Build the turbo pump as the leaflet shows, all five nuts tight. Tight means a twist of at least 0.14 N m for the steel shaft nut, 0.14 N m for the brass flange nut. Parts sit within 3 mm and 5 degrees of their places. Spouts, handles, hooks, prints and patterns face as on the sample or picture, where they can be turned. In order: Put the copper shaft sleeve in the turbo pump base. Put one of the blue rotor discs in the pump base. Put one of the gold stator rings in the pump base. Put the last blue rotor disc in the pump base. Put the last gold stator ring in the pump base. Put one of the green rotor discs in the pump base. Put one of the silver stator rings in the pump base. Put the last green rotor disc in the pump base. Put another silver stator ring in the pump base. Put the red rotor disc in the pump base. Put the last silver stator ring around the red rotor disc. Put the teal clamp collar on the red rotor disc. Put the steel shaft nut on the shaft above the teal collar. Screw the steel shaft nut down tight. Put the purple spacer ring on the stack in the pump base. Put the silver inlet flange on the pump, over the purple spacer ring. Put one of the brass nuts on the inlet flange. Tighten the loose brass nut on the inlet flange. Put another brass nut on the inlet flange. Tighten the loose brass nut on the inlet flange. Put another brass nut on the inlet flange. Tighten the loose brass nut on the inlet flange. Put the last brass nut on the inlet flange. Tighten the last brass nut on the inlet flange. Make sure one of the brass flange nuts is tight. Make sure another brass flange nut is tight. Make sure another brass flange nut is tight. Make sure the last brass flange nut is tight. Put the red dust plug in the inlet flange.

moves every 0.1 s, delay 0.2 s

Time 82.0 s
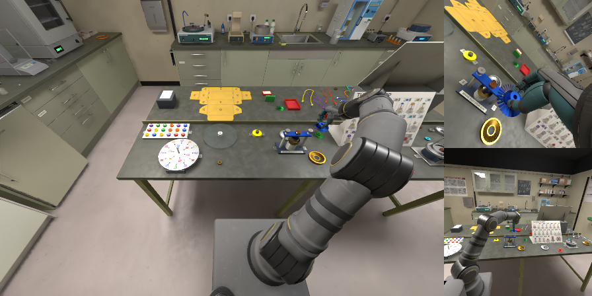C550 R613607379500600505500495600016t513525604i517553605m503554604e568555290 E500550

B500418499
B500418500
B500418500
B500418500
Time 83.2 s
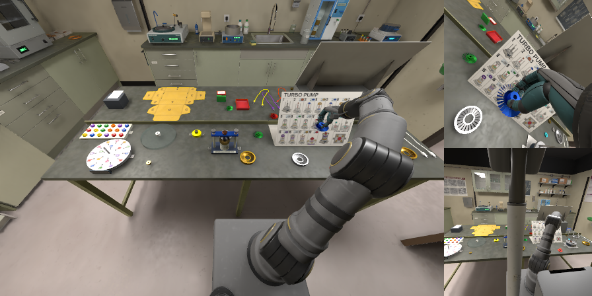C550 R613607379500600505500495600016t513525604i517553605m503554604e567555290 E500550

B500432500
B500435500
B500438500
B500441500
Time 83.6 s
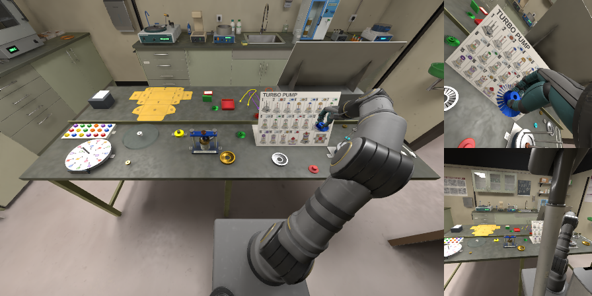C550 R613607379500600505500495600016t513525604i517553605m503554604e567555290 E500550

B500443500
B500446499
B500449499
B500452500
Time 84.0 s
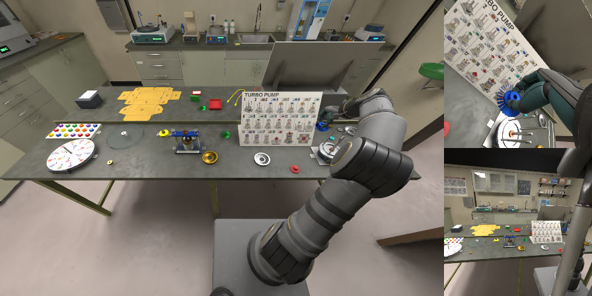C550 R613607379500600505500495600016t513525604i517553605m503554604e568555290 E500550

B500456500
B500460500
B500463500
B500466500
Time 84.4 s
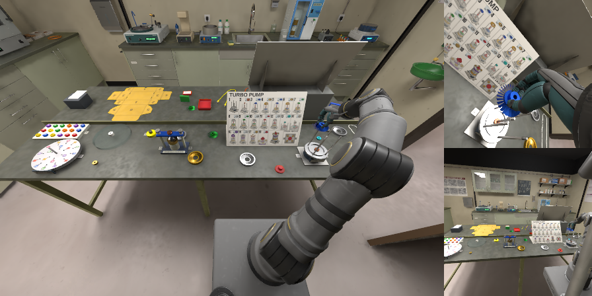C550 R613607379500600505500495600016t513525604i517553605m503554604e567555290 E500550

B500470500
B500474500
B500478500
B500482500
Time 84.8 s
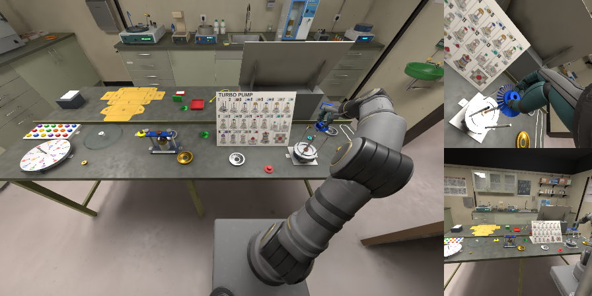C550 R613607379500600505500495600016t513525604i517553605m503554604e567555290 E500550

B500486500
B500490500
B500493500
hold
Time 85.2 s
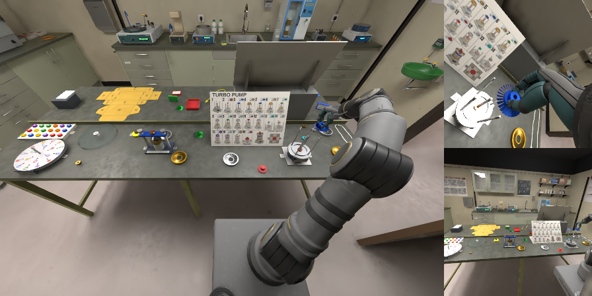C550 R613607379500600505500495600016t513525604i517553605m503554604e567555290 E500550

hold
hold
hold
hold
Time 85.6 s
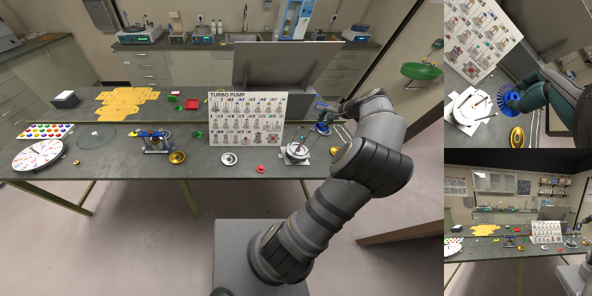C550 R613607379500600505500495600016t513525604i517553605m503554604e567555290 E500550

R491501503
R483503506500499500500
R478510508
R481518507
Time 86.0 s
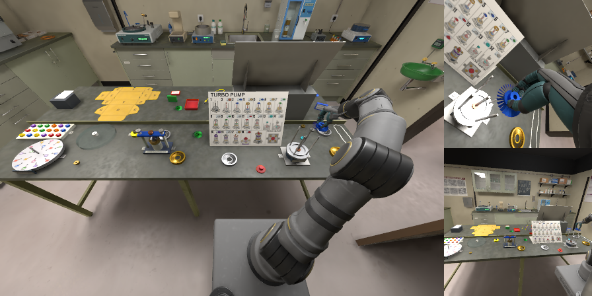C550 R612607380500600505500495600016t513525604i517553605m503554604e567555290 E500550

R488525505
R493528503
R498527501501500500500
R499524500
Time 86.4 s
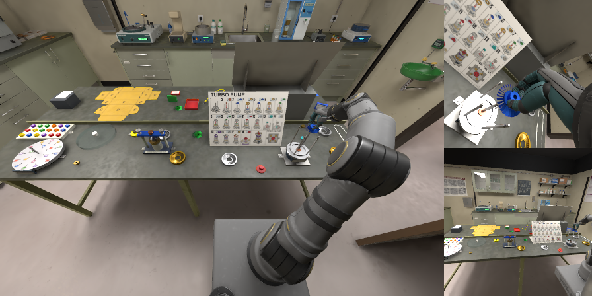C550 R606613382500600505499495600016t513525604i517553605m503554604e565554290 E500550

R500516500
R500508500
Rt502512497i500494499m500497500
hold
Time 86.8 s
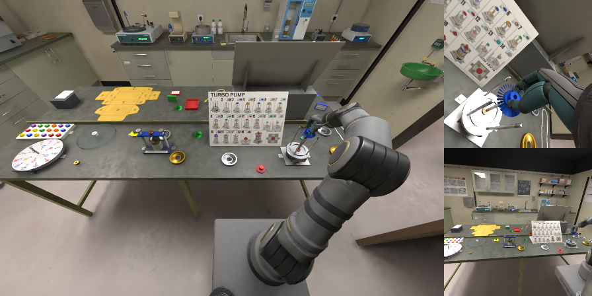C550 R606620382500600506499494600016t513525604i517553605m503554604e566555290 E500550

hold
Rt501509497i500494498
Rt500505499i500495499m500497499
Rt500504499i500496499m500498499
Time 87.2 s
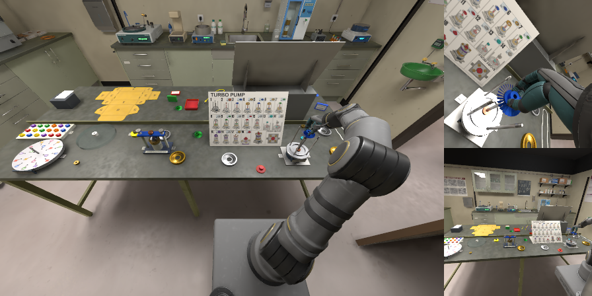C550 R606621382500600506499494600016t514526604i518555606m503555605e567555290 E500550

Rt500503499i499497499
Rt500502499m500499499
hold
Rt500505499i500496499
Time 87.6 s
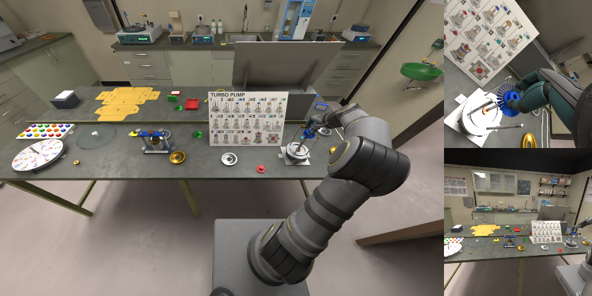C550 R606620382500600506499494600017t513525604i518554606m503555605e567555290 E500550

R500502500t501509498i500494499m500498500
R501507500t501512497i500493498m500497499
R501511500t501509497
R501513500t500507498i499495498
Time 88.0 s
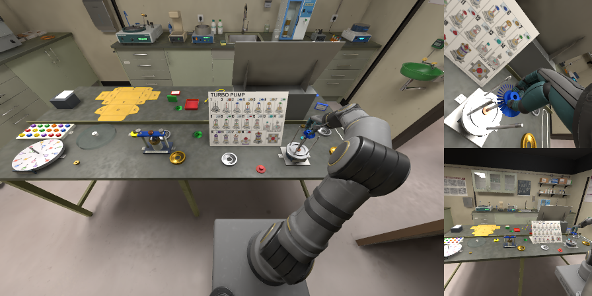C550 R606621382500600506499494600017t513525604i518554606m503555605e567555290 E500550

R501513500t500506499m501498500
R501513500t501507499
R500516500t501508498i500495499
R500519501m500498499
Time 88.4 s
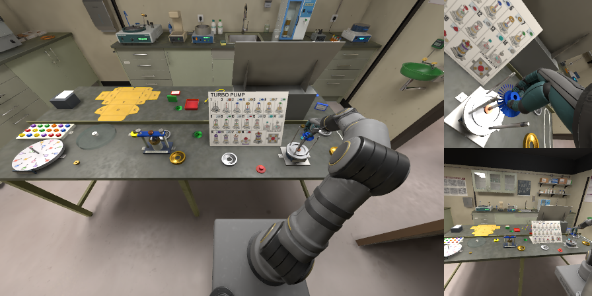C550 R606625382500600506499494600017t513525604i517553605m503555605e568556291 E500550

R500524500t501506498i500496499
R500529500t501504499i500497499
R500533500
R500534501t501507498i500496499
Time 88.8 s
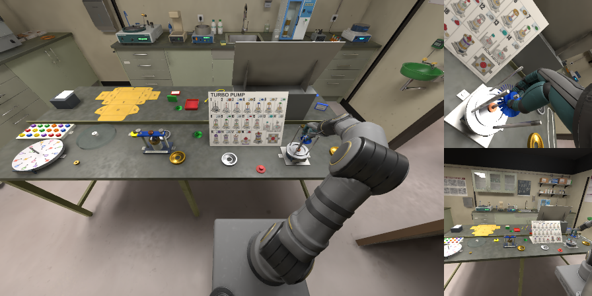C550 R606632382500600506499494600017t513525604i518554605m503555605e569557292 E500550

R501530500t501508498i499495499
R500523500
R500514500m500497499
R500507500
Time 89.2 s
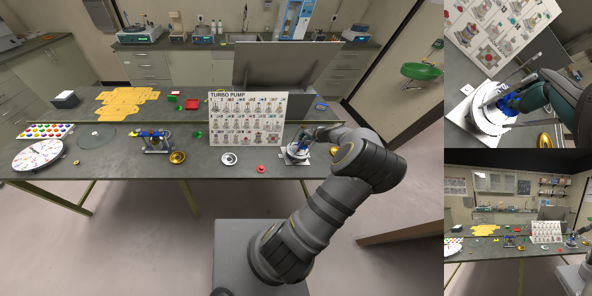C550 R606642382500600505499495600017t513525604i518554606m503555605e573560294 E500550

hold
hold
Rt500507499m500498500
Rt500502500i500499500m500499500
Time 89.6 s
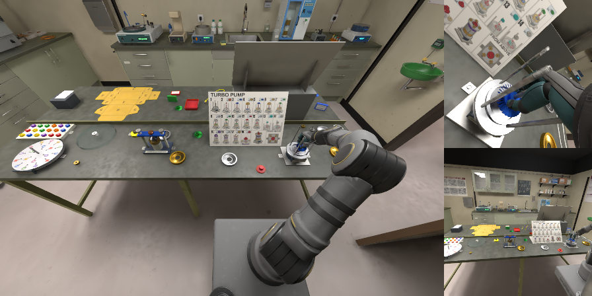C550 R606645382500600506499494600016t513525604i517554606m503554605e574562294 E500550

Rt500499500i500501500m500501500
Rt500499500i500501500m500501500
Rt500498500i500502500m500502500
Rt500498500i500503500m500503500
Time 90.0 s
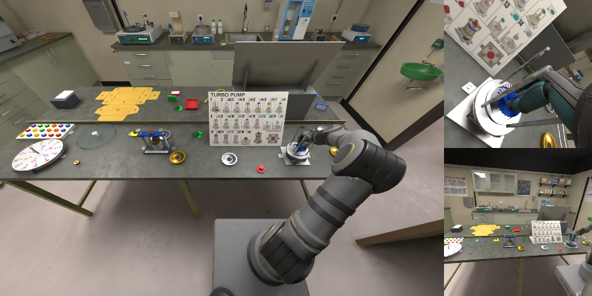C550 R606645382500600505499495600019t513523605i517555606m503555605e574562294 E500550

Rt500494500i500507500m500506500
Rt500494500i500507500m500506500
hold
hold
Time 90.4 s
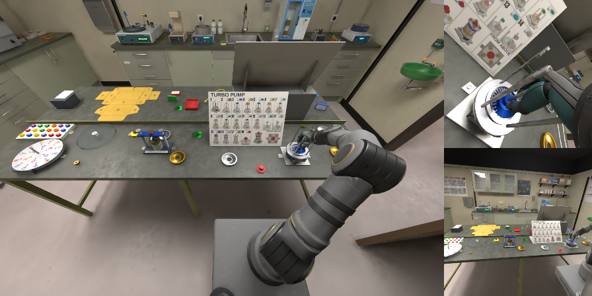C550 R606645382500600505499495600027t513520605i517560606m503560605e574562294 E500550

hold
Rt500499500
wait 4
R500499500
R500489500
R500476500
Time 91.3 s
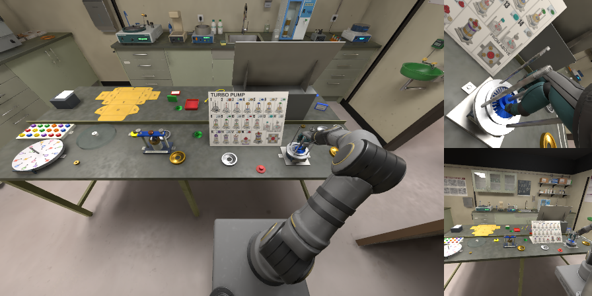C550 R606645382500600505499495600034t513516605i517563606m503563605e574562294 E500550

R500459500
R500446500
R500439501
R500438500
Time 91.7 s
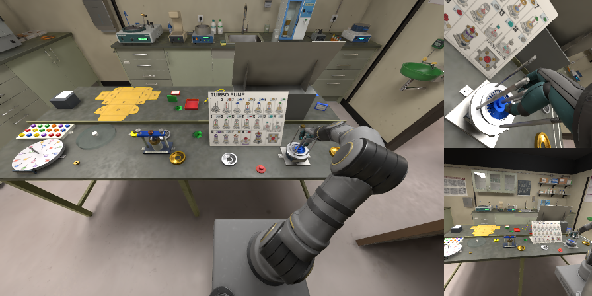C550 R606637382500600506499494600034t513516605i517563606m503563605e572559293 E500550

R500447500
R500459500
R500475500
hold
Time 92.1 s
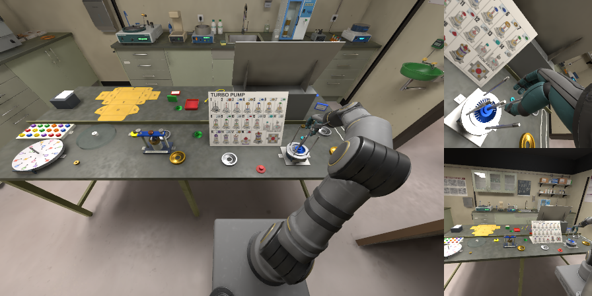C550 R606617382500600506499494600034t513516605i517563606m503563605e567555290 E500550

hold
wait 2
Rt500498500i500502499m500501500
Rt500487501i500515499m500509500
Rt500472497i500530494m500522498
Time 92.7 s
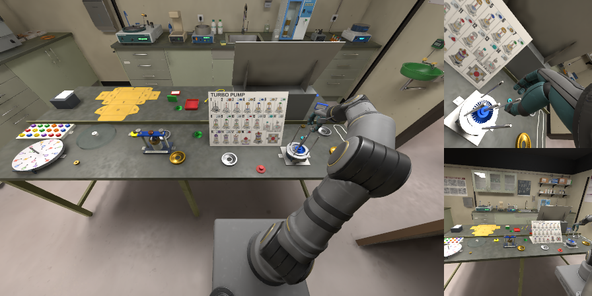C550 R606613382500600506499494600034t513516605i517563606m503563605e565554290 E500550

R500500501t499462490i500538488m500536492
Rt500466485i500532485m500538486
Rt499479488
Rt501490492m501513492
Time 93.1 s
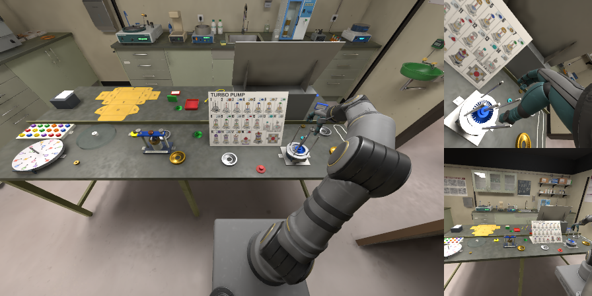C550 R606613382500600506499494600081t512491603i518591601m503584604e565554290 E500550

Rt501496496i500503498
Rt501498497
R494498500t500505504i500495504m500494505
R484496500500499500500t500511508i500489508m500488509
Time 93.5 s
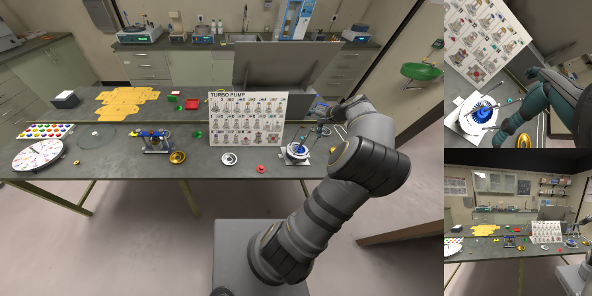C550 R606613382500600506499494600081t513470591i518609590m504610591e565554290 E500550

R467498500499498500500t500511508i500488509m500488509
R451506499499497500500t500508506i500493506m500495504
R438513499499496500500i500496503m500497502
R432518499500496500500t500498499i500499500
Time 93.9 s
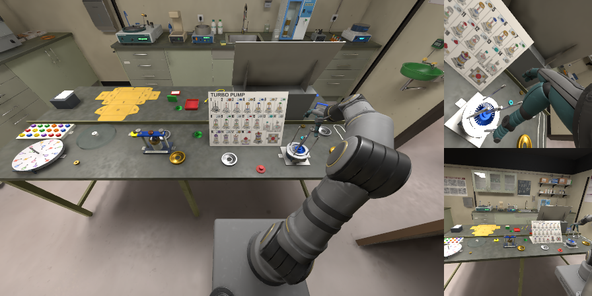C550 R602612382500600505499495600081t513478596i518601597m504600599e563553289 E500550

R430520499500495500500t500498498i500495502m500496502
R430520498499495500500t500497498i500499501m500499501
R430520498499495500500t500502501i500501500
R430520498499496500500t500504502i500499500m500499500
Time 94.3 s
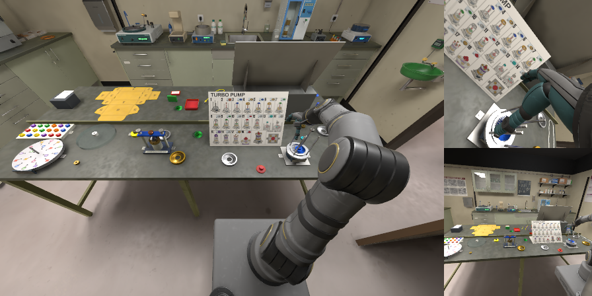C550 R581617381500600505494495600081t513480598i517597599m504597601e555549285 E500550

R430520499500496500500t500501501i501500500m500501500
R430520499500496500500t500501501
R431520499500496501500i500501500
R431520499499496501500t500501500
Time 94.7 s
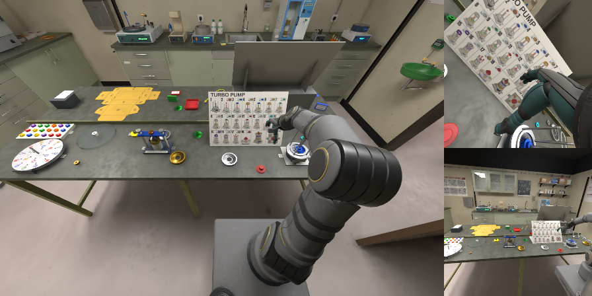C550 R558624381500600504489496599081t513482599i518595600m504596602e549547283 E500550

R431520499499495500500
R430520499499495500500
R430520499500495500500
R430520499500496500500
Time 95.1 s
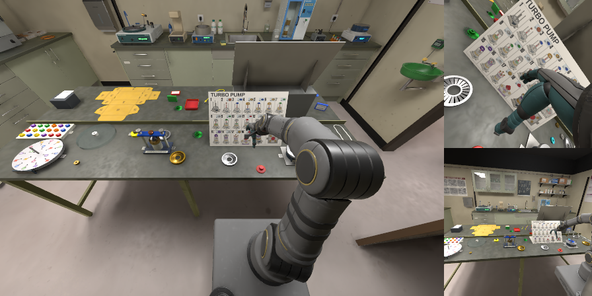C550 R535631380500600504485496599081t513483599i518597600m504597602e545547285 E500550

R430519499500496500500
R430519498500496500500
R430518498500496501500
R429517498500496501500
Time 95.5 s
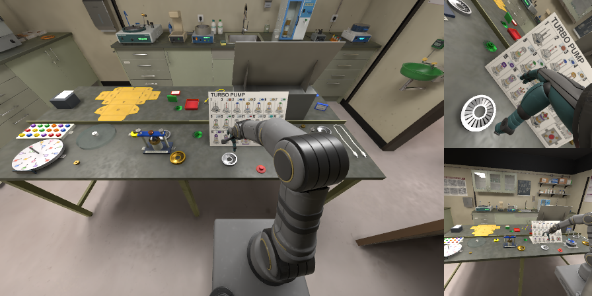C550 R512637380500600503479497598081t513483599i518596600m504597602e536549289 E500550

R429513498500496500500
R428508498500496500500
R428505498500496500500
R428505499500495500500
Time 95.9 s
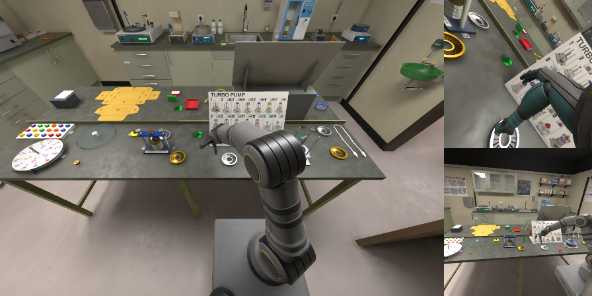C550 R488643379499600503475497597081t513483599i518596600m504597602e524554293 E500550

R428507499500495500500
R429509499500495500500
R432511498500496501500
R437513498500496501500
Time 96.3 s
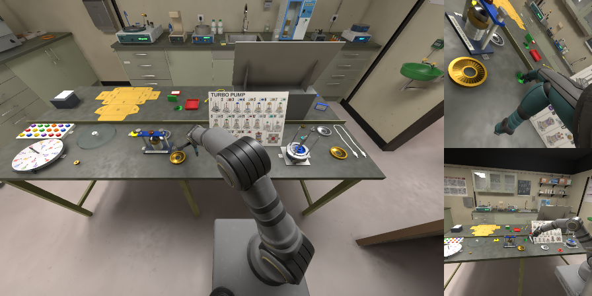C550 R464645379500600502470498595081t513483599i518596600m504597602e511561295 E500550

R451517499
R469522499
R485521500500499500500
R495515500
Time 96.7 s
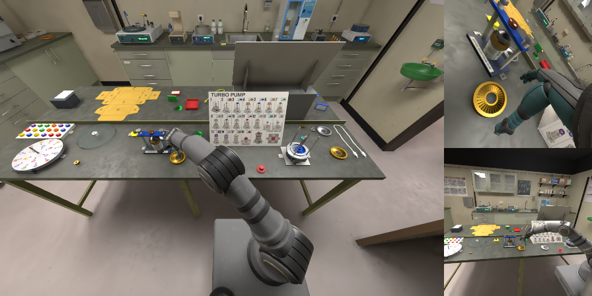C550 R443649378500600502466498594081t513483599i518596600m504597602e501572298 E500550

hold
hold
hold
hold
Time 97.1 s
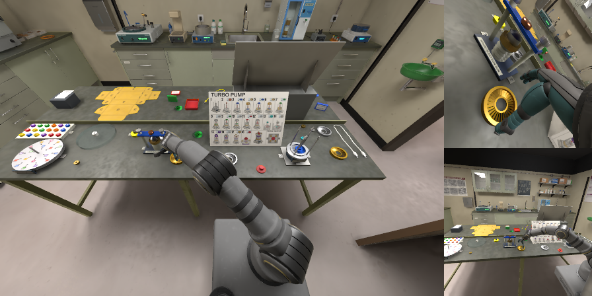C550 R438655378500600502465498594081t513483599i518596600m504597602e498577300 E500550

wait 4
R502499500
hold
hold
hold
R501499500
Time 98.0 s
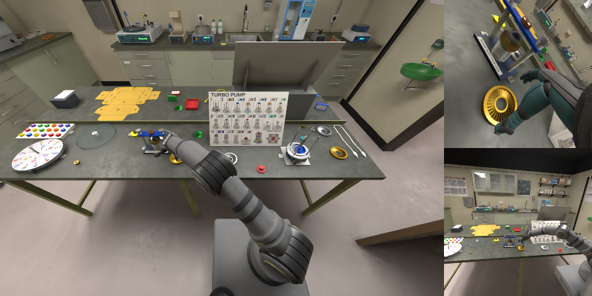C550 R439655378500600502465498594081t513483599i518596600m504597602e498577300 E500550

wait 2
R501508499
R502517498500500501500
R502525498
R502527499
R501522500
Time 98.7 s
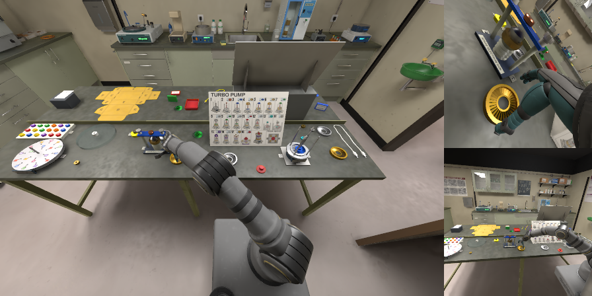C550 R439658378500600502465498594081t513483599i518596600m504597602e498577300 E500550

R501517500
R501509500
R501505500
hold
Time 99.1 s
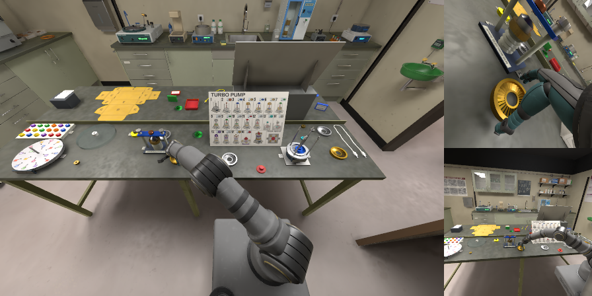C550 R439666377499600502465498594081t513483599i518596600m504597602e496581300 E500550

hold
hold
Rt500502501i500496502m500495502
Rt500507504i500491505m500490504
Rt500510505i500487505m500487503
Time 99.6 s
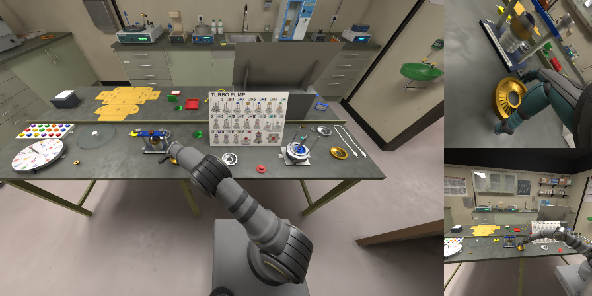C550 R439667377499600502465498594081t513483599i518596600m504597602e495582300 E500550

Rt500509504i500488503m500488502
Rt500510502m500496500
Rt500504501i500497501
Rt500512503i500493502m500497500
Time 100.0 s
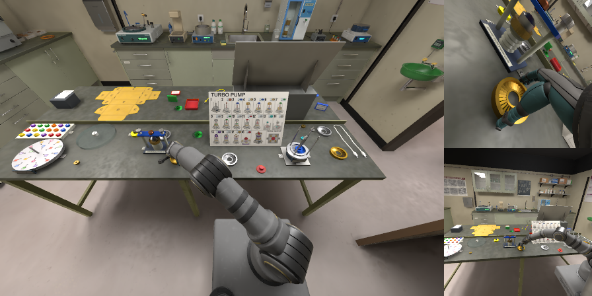C550 R439667377499600502465498594081t513488603i518585605m504585605e495582300 E500550

Rt500519504i499486503m500493501
Rt500522504i499484503m500492501
Rt501525504i499483501m500489500
Ri500482501m500490500
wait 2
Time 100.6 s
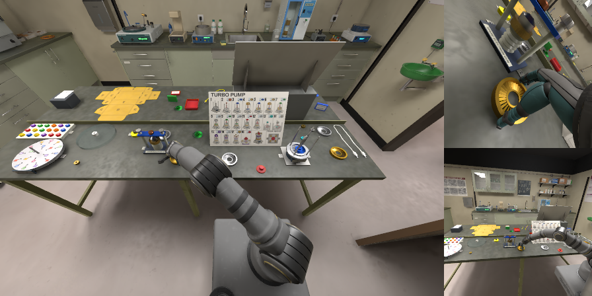C550 R439666378499600502465498594081t512490603i518584605m504584605e495582300 E500550

R501486500
R504472500500501501500
R517459501
R534455501500503500500
